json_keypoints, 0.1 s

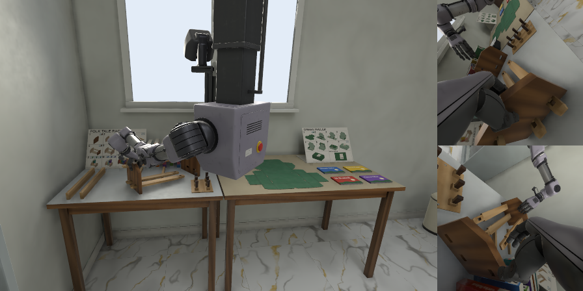R 586 -403 987, 53 -4 -85, 7 100 0, 50, tips 15 14 124, 23 79 125, 5 79 125, -14 80 122, -35 80 109. L 677 -14 911, 37 -10 -92, 39 92 6, 12, tips 15 -29 124, 21 -57 125, 5 -56 126, -11 -54 122, -29 -53 109. Base. Camera -451 766 1438, 54 -79 -28, -82 -57 2
{"right": {"points": [522.7, -398.4, 1088.4, 583.5, -437.8, 986.5, 588.4, -367.7, 986.6], "thumb": [15.0, 14.0, 124.3], "index": [23.4, 79.3, 125.3], "middle": [5.0, 79.3, 125.4], "ring": [-13.7, 79.7, 121.7], "little": [-35.0, 80.2, 109.3]}, "left": {"points": [631.6, -1.8, 1021.8, 682.8, 0.4, 912.2, 670.2, -28.8, 910.3], "thumb": [14.7, -29.2, 124.3], "index": [21.3, -56.8, 125.0], "middle": [5.0, -55.5, 125.8], "ring": [-11.3, -53.5, 121.9], "little": [-29.2, -52.6, 108.6]}, "base": [0.0, 0.0, 0.000]}

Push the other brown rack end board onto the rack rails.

{"right": {"points": [522.2, -398.0, 1088.1, 582.9, -437.2, 986.1, 587.9, -367.4, 986.3], "thumb": [15.1, 14.4, 124.6], "index": [23.4, 78.5, 125.2], "middle": [5.0, 79.6, 125.4], "ring": [-14.1, 79.5, 121.7], "little": [-35.2, 80.1, 109.4]}, "left": {"points": [631.5, 2.9, 1015.1, 679.1, -1.8, 904.6, 671.2, -20.2, 903.8], "thumb": [18.1, -62.0, 111.4], "index": [19.3, -38.5, 116.7], "middle": [5.0, -48.0, 122.1], "ring": [-11.3, -48.3, 119.7], "little": [-29.0, -52.5, 108.5]}, "base": [0.0, -0.1, 0.000]}
